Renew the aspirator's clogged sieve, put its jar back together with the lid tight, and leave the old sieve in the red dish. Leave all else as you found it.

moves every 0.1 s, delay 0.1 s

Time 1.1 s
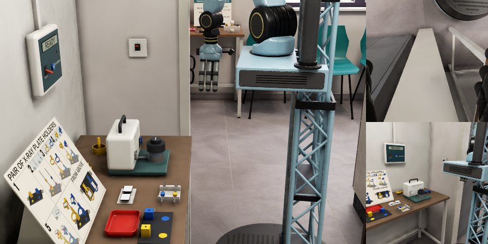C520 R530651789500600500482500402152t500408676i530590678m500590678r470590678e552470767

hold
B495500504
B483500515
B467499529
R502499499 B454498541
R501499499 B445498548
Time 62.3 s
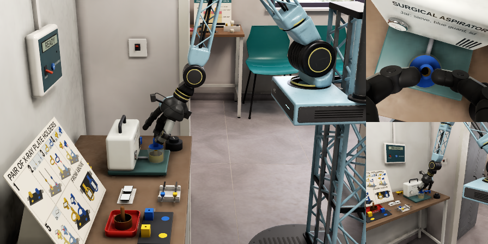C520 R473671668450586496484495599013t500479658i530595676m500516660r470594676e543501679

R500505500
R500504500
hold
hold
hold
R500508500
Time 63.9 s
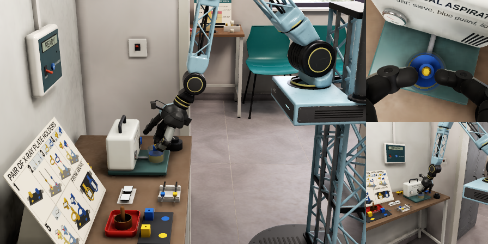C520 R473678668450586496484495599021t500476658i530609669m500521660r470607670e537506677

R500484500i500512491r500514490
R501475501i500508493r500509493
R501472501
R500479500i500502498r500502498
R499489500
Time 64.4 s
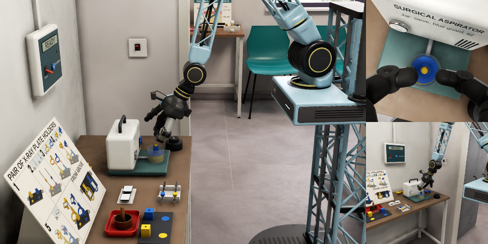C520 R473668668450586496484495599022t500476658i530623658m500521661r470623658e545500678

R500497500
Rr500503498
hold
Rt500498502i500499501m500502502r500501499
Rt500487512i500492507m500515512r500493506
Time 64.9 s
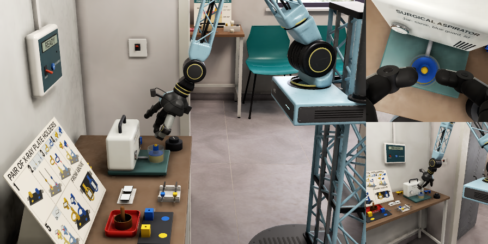C520 R473667668450586496484495599022t500476658i530624657m500521661r470624657e548498678

Rt500464520i500480514m500540519r500480514
Rt500443517i500474517m500553516r500471518
Rt500448508i500475514m500548506r500473515
Rt500464499i500483508
Rt500481496i500491504m500514498
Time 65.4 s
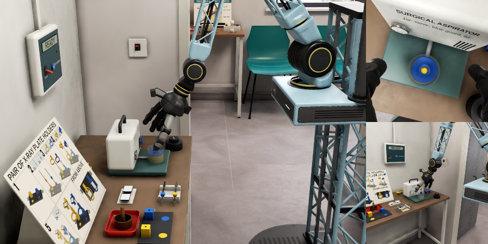C520 R473667668450586496484496599142t500417678i530594676m500582680r470593677e548498678

Rt500491497m500509498
hold
Rt500498499i500499500m500501499
R504500503503496499500t500503500i500495500m500496500r500496500
R510501509506490497500t500507500i500492500m500492500r500493500
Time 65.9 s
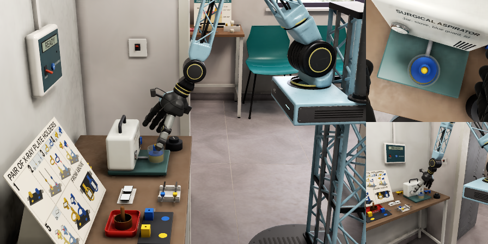C520 R474667668450587496482494598152t500409676i530589678m500588678r470589678e548498678

R518501517510482494500t500510500i500490500m500490500r500490500
R525501525513475491500t500511500i500490500m500490500r500490500
R526502530515470490500t500509500i500490500m500490500r500490500
R524503533515467489500t500507500i500490500m500490500r500490500
R517503533512469489500t500506500i500489500m500489500r500489500
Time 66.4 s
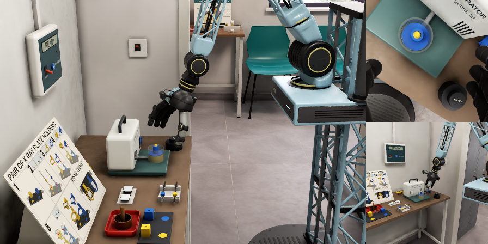C520 R486668680465594497439480576126t500423676i530573678m500572678r470573678e551495686

R510502530509474490500t500506500i500489500m500489500r500489500
R506502527508477491500t500507500i500489500m500489500r500489500
R503502526507477492500t500508500i500489500m500489500r500489500e496502528
R500502529506476492500t500508499i500488500m500489500r500489500e495504529
R498502532505475491500t500509499i500495500m500496500r500490500e494506531
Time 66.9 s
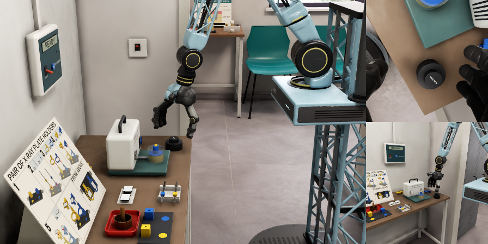C520 R489669695482598499409484538099t500433676i530556678m500555678r470557678e550496702

R496506531505473490500t500510500i500495500m500495500r500496500e488510533
R495513527504470490500t500510500i500497500r500497500e481516534
R496518520503473491500t500501500i500499500m500499500r500499500
R498520510502479493500t500505500i500495500m500496500r500494500
R499514502501487495500t500500499i500499500m500499500r500499500
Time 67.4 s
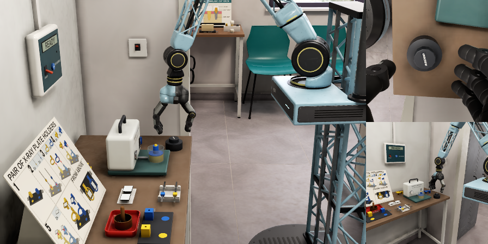C520 R488675707497600500400497494087t500441676i530552678m500551678r470551678e543502715

Rt500504500
Rt500501500i500501500r500501500
Rt500510500i500495500m500495500r500496500
R500500499t500502500i500501500m500501500r500501500
R500508500t500503500i500499500m500499500r500499500
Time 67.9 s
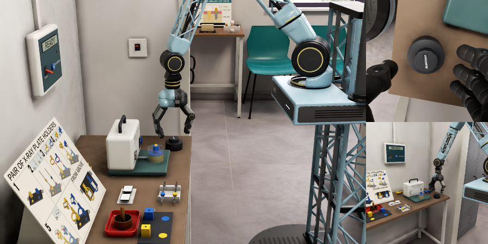C520 R488677707500600500401500487078t500447676i530548678m500548678r470548678e539505717

R501518501t500499500i500502500m500503500r500502500
R501526501
R500527501t500501500i500499500m500499500r500500499
R501521501t500504500i500496500m500495500r500496500
R501511500t500507500i500492500m500492500r500492500
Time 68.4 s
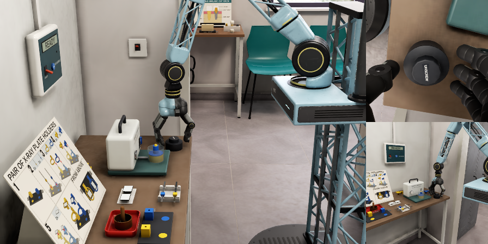C520 R488689708501600500401501487077t500448676i530549678m500549678r470549678e531512716

Rt500510500i500490500m500490500r500490500
R502500500t500512500i500489500m500489500r500489500
Rt500507500i500495500m500495500r500495500
Rt500509498i500497499m500494498r500497499
Rt500518496i500494498m500488497r500494498
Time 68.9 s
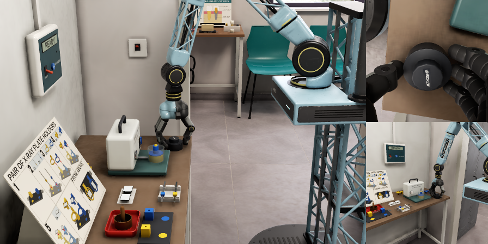C520 R489689708500600500401500487064t500456676i530538678m500543679r470537678e530513716

Rt500525493i500491497m500483496r500491497
Rt500522494i500492498r500492498
R500496501t500525493i500488498m500475495r500490498
R500490500t500524494m500474496
R500480498500497500500
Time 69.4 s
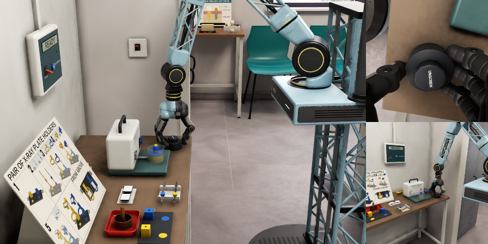C520 R489688708500600500401500487062t500460675i530534677m500545678r470533676e532511716

R498470494500493500500i500490498r500491499
R495468488500485500500
R491474479500476500500
R489481473500469500500
R488484471499467499500
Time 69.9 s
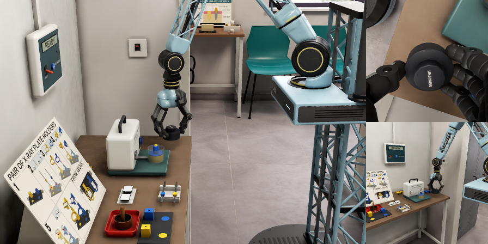C520 R485674700500600500410500455062t500460675i530533677m500545679r470533677e540504717

R488483471499466499500
R487483472499466500500
R487484470499466500500e499503509
R488484470499466500500e498505510
R488484471499466500500e496505508
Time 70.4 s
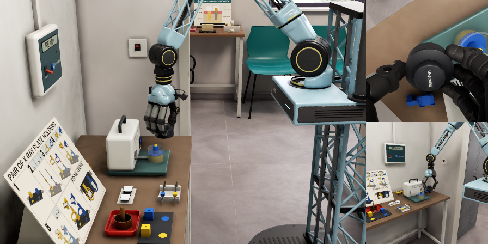C520 R479666684501600499453500412062t500460675i530533677m500545679r470533677e540505721

R488484471499466500500e495506507
R488484471499466500500e494507507
R488485472499466500500e493509507
R490490477499467500500e491511509
R493499484499467501500e489513511
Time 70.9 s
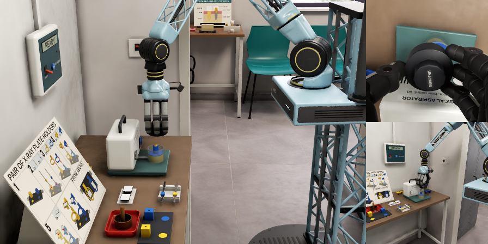C520 R473658670502600499513498401062t500460675i530533677m500545679r470533677e537509724

R496508491499467501500
R498513497499468500500
R500513500499474500500
R500509500499482501500
R501505500499490501500
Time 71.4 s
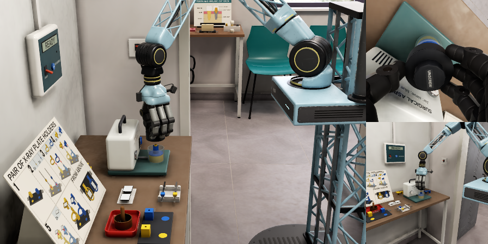C520 R472663668502600498558497418062t500460675i530533677m500545679r470533677e532516730

R500503500500495500500
R500502501500498500500
R500500500
R501499500500500500500
hold
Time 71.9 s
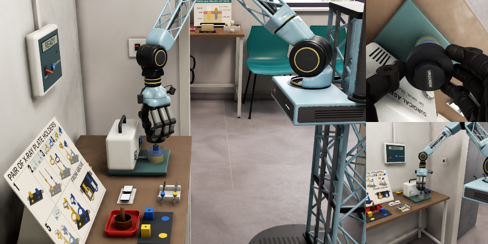C520 R472664668502600498564497423062t500460675i530533677m500545679r470533677e531517731

hold
R500505499
R500513497
R500518496
R500517498
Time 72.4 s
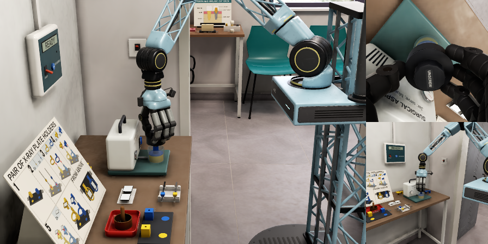C520 R472669667502600498563497423062t500460675i530533677m500545679r470533677e528520730

R501512499
R501508500
R500505500
R500504500t500527493i500491498m500480496
R500505500500506500500
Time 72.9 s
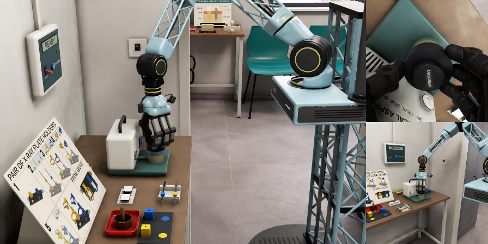C520 R472672667502600497563497423061t500459675i530533677m500543678r470531677e526521729

R501504500501516500500e500497493
R502504500501529500500
R502504500500541500500
R503504500500548500500
R503504499500551500500
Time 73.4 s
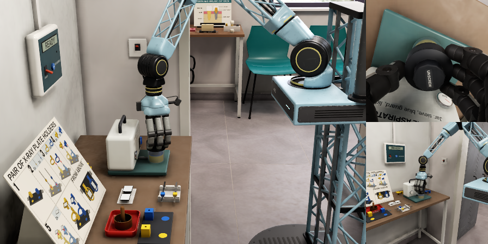C520 R472672667500600497513497401061t500459675i530533677m500544678r470531677e528516722

R503504499500546499500
R503504499500537499500
R503502498501524499500
R502499498
R502497499500503500500
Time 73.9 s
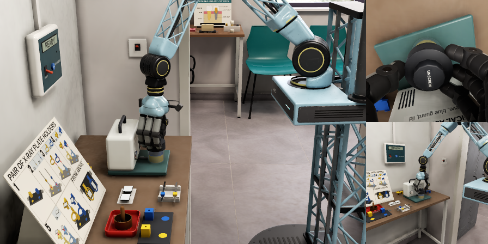C520 R473672667499600498459497409061t500459675i530533677m500544678r470532677e530512712

hold
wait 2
R502499498t500513497i500495499m500490499r500496499
R502500497t500501500i500499500m500499500r500499500
Rt500499500i500501500m500501500r500501500
hold
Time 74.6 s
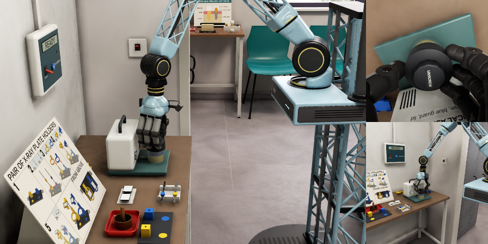C520 R473672667498600497458497409064t500457676i530533677m500545678r470532677e531511711

Rt500501500i500502500m500501500r500502500
R501500499t500500499i500502500m500501500
Rt500496500i500506500m500505500r500506500
R500499499t500493500i500511500m500507500r500513500
R499494498502500499500t500493501i500510501m500505500r500514501
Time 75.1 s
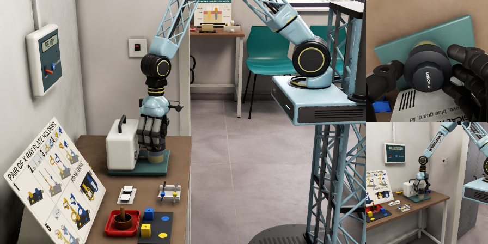C520 R473672667498600497458497409072t500453675i530539677m500549678r470539677e531512711

R498488498503496498500t500503501i500497501m500496500r500497501
R498483498502486499500t500509500i500495500m500491499r500493500
R499484500501473500500t500512500i500495500m500488500r500489500
R500490501500461500500t500511500i500495500m500488500r500496500e500505524
R500497500500453500500t500505500i500495500m500490500r500496500e495511528
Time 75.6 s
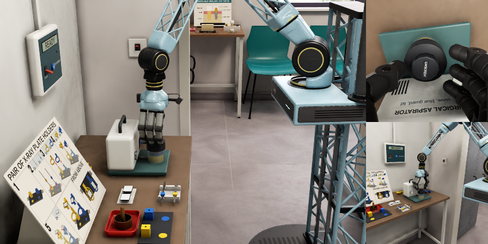C520 R472666666500600500484500401059t500459676i530539678m500542678r470537678e533510713

R499501501500450500500t500504500m500495500
R500500500500449500500i500499500m500499500
R500500500501450500500t500508498i500497499m500498499r500496499
R500500500501451500500t500501500i500499500m500499500r500499500
R500501500500454500500t500502500i500498500m500498500r500498500e493518525
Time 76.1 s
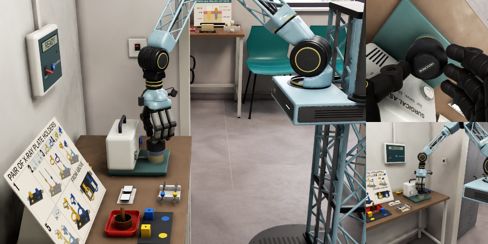C520 R472665666500600500568501426045t500466675i530534678m500534678r470533678e530516726

R500504500500461500500t500503500i500495500m500495500r500496500
R499507501500471500500t500505500i500492500m500492500r500492500
R498505500500485500500i500496500m500490500r500496500
R498502500500499500500t500505500i500496500m500501500r500496500
R497502502500515500500t500501500i500499500m500499500r500500501
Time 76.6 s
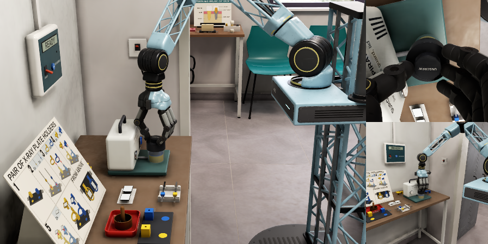C520 R472667666500600500595500470037t500469676i530528678m500530678r470527678e527523735

R498502502500528500500t500510497i500495499m500493498r500495499
R500501502500540500500t500518493i500491497m500486497r500491497
R500501502500547501500t500524490i500488496m500484496r500487495
R501501502500550501500r500490497e506485476
R502501501500552500500t500523492i500494499m500482496r500493499
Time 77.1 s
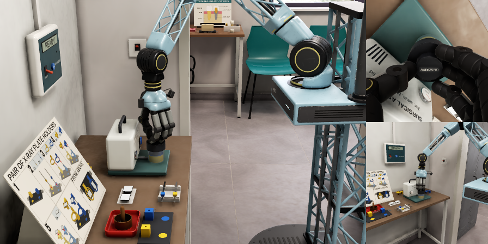C520 R471667667500600500562500421034t500474675i530518675m500532678r470517675e529518729

R503501500501552500500t500522492m500480496
R503501499501552500500i500498500
R504501498501552500500m500479495
R504501498501553500500t500519493i500500501m500482496r500501500
R504501497501554500500t500517494i500501501m500483497
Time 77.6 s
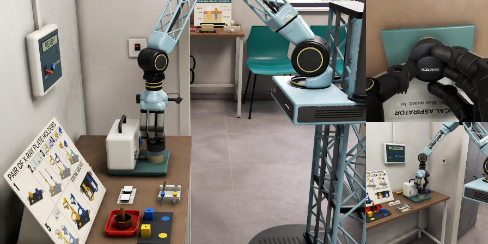C520 R472667668500600499475499403034t500475675i530514674m500532678r470512674e532511716

R503501496501555500500t500516495m500484497r500503501e505491470
R503501495501555500500t500514495i500502500m500485497
R502502495500554500500t500513495i500503500m500486497r500503501
R502502495500554500500t500512496i500503501
R501502495500554499500m500485497
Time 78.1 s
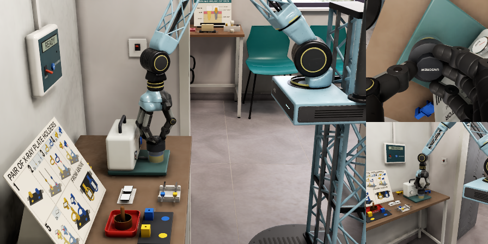C520 R473667668499600500403499475034t500474675i530517675m500532678r470516675e536506699

R500502494500555499500t500513495
R500502494500556500500t500514495i500499500
R499502494500557500500
R498502494500557500500i500498499m500484497r500499500e503501474
R497502495499557500500e502502476
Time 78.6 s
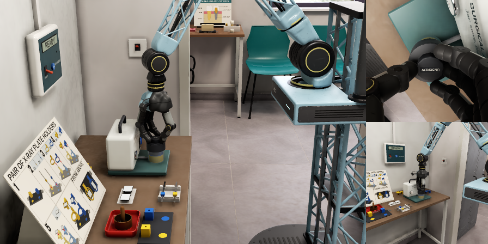C520 R474667666500600501426499568034t500475675i530517676m500533678r470516676e538504684

R496502496499557500500
R496502497499557500500
R496502497499557500500
R496502498499556500500t500512496i500501500m500484497r500501500
R496502499499556500500
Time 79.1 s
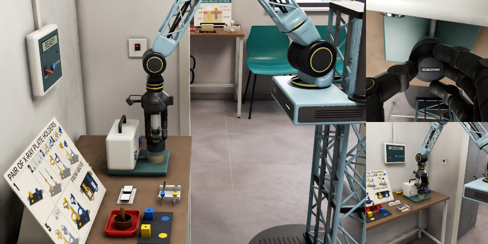C520 R473667665500600501508499600034t500475675i530516675m500533678r470515675e540505673

R496502500499557501500t500511497
R497502501499557501500e503505478
R497502501499556501500t500510497m500486497
R498502502499549501500t500504498m500494499
R499502501500539501500t500500499m500501500
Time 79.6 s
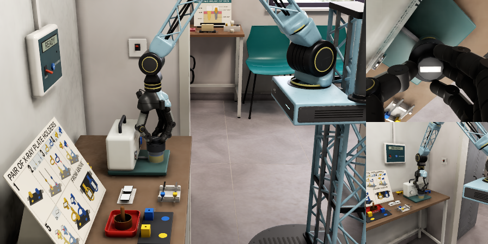C520 R471668666501600500587499549035t500475675i530517675m500533678r470516675e542507660

R499502501500524501500i500501500r500501500
Rt500500499
Rt500499500i500502500m500502501r500502500
R500501500t500498500i500503500m500503501r500503500
Rt500493501i500509501m500508501r500509501
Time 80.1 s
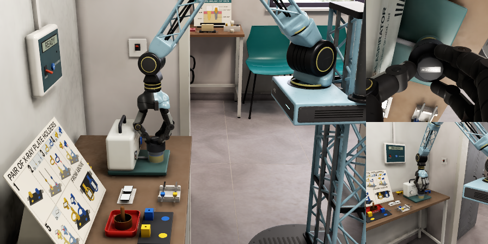C520 R471668666500600500597500522037t500473675i530519675m500533678r470518676e543509655

Rt500490501i500512502m500510501r500513502
Rt500492501i500511502m500510501r500512502
Ri500508501m500510500r500508501
R500498500500495500500t500496500i500504501m500509500r500505501
R502493500500483500500t500496500m500508501
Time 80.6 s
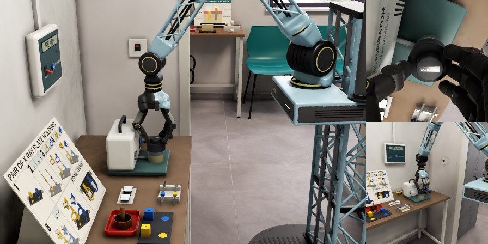C520 R472668666500600500597500523052t500466676i530532677m500541678r470531677e543508655

R503488501500469500500t500498500m500499500
R503486501500456500500t500501500m500494500
R501489500500448500500t500501500m500493500e501489529
R500495500500446499500m500494500e497493529
R500498501500446499500m500495500e495496527
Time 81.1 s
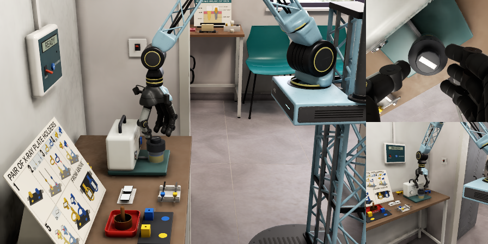C520 R473663666500600500559500581053t500464676i530533678m500540678r470533678e545503664

R500500500500447500500m500496500
R500500500500447500500m500497500
R500500500500446500500m500497500
R500500500500445500500
R500500500500445499500
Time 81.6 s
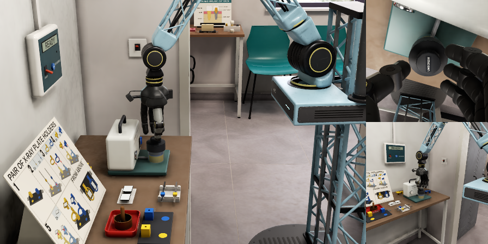C520 R472663666500600501466499594047t500464676i530533678m500534678r470533678e543502676

R500500500500445499500
R500500500499446499500
R500500501499446500500i500501500e494502529
R500500501500447500500
R500500500500447500500
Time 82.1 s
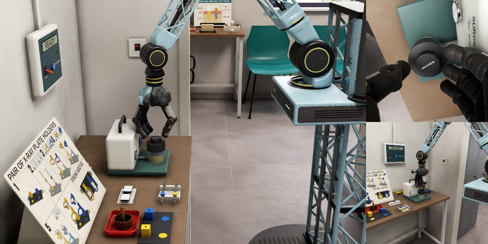C520 R473663666500600500403500523047t500464676i530533678m500534678r470533678e540502689

R500500500500447500500
R500500501500447499500
R500500501500448499500e493507528
R500500500500447500500
R500500500500447500500
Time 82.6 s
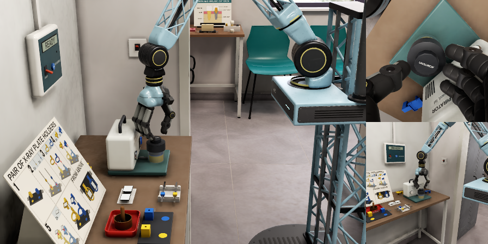C520 R472662666500600500425500434047t500464676i530534678m500534678r470533678e538504702

R500500500500447500500
R499501500500448500500
R500500501500448500500
R501500500500449499500e492513529
R500503500500449500500
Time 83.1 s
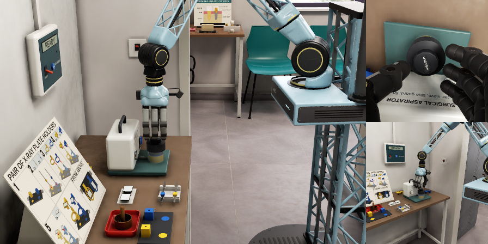C520 R473662666500600500520500402047t500464676i530534678m500534678r470533678e534510718

R499510500500448500500
R500513500500451500500t500503500i500497500m500497500r500497500
R500512500500459500500t500506500i500494500m500494500r500494500
R499509500500472500500t500509500i500491500m500495500r500495500
R499505500500486500500t500505500i500495500m500495500r500495500
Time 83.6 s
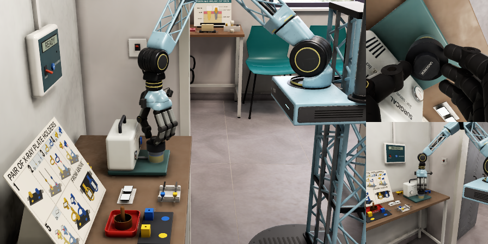C520 R472667666500600500581500441040t500467676i530530678m500530678r470530678e529517728

R498502501500500500500t500499500i500495500m500499500r500495500
R498502502500515500500t500501500i500499500r500499500e500498495
R499502502500529500500t500509498i500495499m500495499r500497499
R499502502500542501500t500519494i500490497m500490497r500493497
R500502502501549501500t500527490i500485496m500485496r500488496
